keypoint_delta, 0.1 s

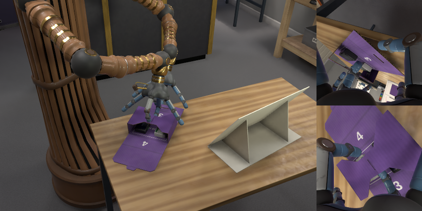R -35 930 1171, -17 88 -44, 31 47 83, 59, tips 0 -38 168, 146 0 157, 0 41 169, -146 0 158. L -1 972 1357, -21 80 -57, 28 61 74, 62, tips 0 41 172, 146 0 157, 0 -41 172, -146 0 157. Base. Camera 1010, 0 59 81, 100 0 0

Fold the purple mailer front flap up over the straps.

R500499500502503503499498496t500500500i500500500m500495498r500500499 L496500488498498496501503503t500500500i499500501m500500500r501500500 B500500500
